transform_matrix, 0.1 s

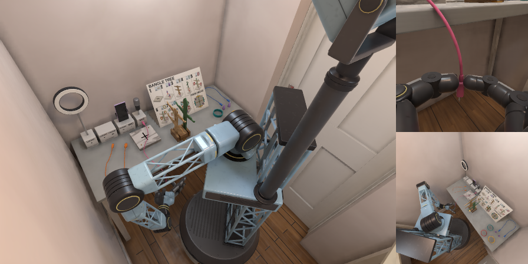R 402 -9 710, 18 -97 -15, -98 -18 -6, 5, tips 0 -16 156, 30 110 168, 0 12 159, -30 110 168. Camera 182 620 1902, 6 -66 -74, -98 -16 7
matrix: -0.036 -0.982 0.184 0.402 -0.161 -0.176 -0.971 -0.009 0.986 -0.065 -0.151 0.710; gripper: 0.005; thumb: 0.000 -0.016 0.156; index: 0.030 0.110 0.168; middle: 0.000 0.012 0.159; ring: -0.030 0.110 0.168

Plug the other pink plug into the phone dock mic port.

matrix: -0.179 -0.982 0.061 0.403 -0.215 -0.021 -0.976 0.003 0.960 -0.187 -0.208 0.752; gripper: 0.000; thumb: 0.000 -0.005 0.150; index: 0.030 0.102 0.173; middle: 0.000 -0.007 0.147; ring: -0.030 0.102 0.173
